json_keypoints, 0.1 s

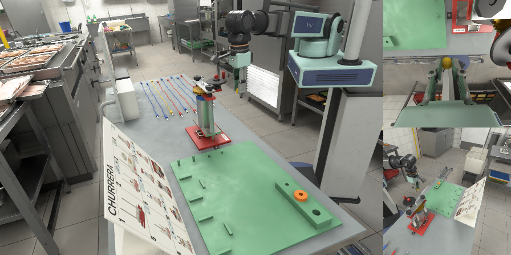R 398 414 252, 0 0 -100, 51 -86 0, 22. Base. Camera 372 1265 568, 22 -84 -49, -97 -20 -9
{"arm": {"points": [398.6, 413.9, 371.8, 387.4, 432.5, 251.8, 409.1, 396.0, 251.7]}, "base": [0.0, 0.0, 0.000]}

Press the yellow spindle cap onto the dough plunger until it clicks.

{"arm": {"points": [459.2, 391.0, 413.8, 453.8, 400.0, 293.8, 463.9, 382.5, 293.7]}}
